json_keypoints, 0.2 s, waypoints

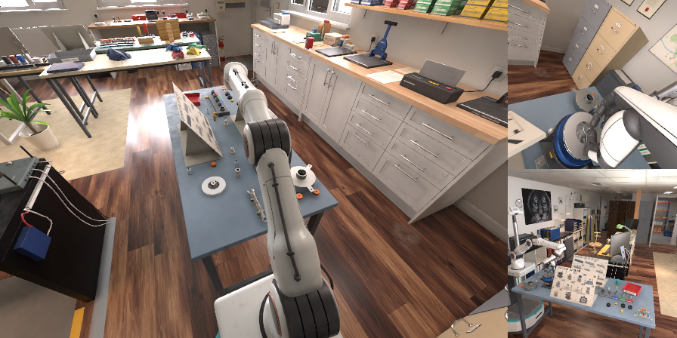R 656 -188 156, 0 0 -100, -85 -52 0, 0, tips 24 52 154, 26 80 156, 9 62 104, -14 57 93, -30 56 84. Base. Head -22 45. Camera 18 125 689, 66 -27 -71, -37 -93 0
{"arm": {"points": [656.8, -188.1, 276.1, 664.9, -183.2, 156.0, 647.9, -193.7, 156.1], "thumb": [24.2, 52.2, 153.8], "index": [25.9, 79.9, 156.3], "middle": [9.3, 62.3, 103.9], "ring": [-13.9, 56.9, 92.7], "little": [-30.4, 55.7, 83.7]}, "base": [0.0, 0.0, 0.000], "head": [-0.384, 0.782]}

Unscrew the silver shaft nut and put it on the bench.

{"arm": {"points": [656.8, -188.7, 276.1, 664.5, -182.9, 156.1, 648.3, -195.2, 156.2], "thumb": [25.2, 54.4, 152.9], "index": [26.9, 76.1, 155.3], "middle": [9.3, 62.3, 98.9], "ring": [-13.8, 56.9, 88.7], "little": [-29.6, 56.7, 80.3]}, "base": [0.1, 0.1, 0.001]}
